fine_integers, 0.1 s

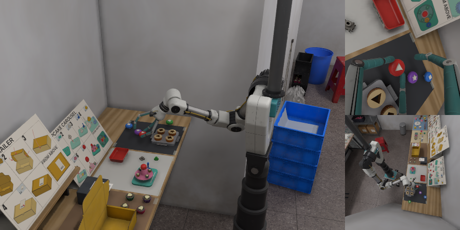R 689 -185 877, 60 18 -78, 61 -73 31, 53, tips 0 -29 199, 34 20 199, -26 15 199. Base. Camera -193 1438 2015, 34 -80 -49, -92 -39 0
68886,-18519,87747,26621,11262,10142,5299,0,-2905,19935,3430,2004,19913,-2572,1527,19941,0,0,0

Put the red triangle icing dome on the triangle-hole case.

67111,-20281,88020,27061,8243,9736,3845,0,-2328,19846,3400,1992,19909,-1957,709,19753,1,9,-1
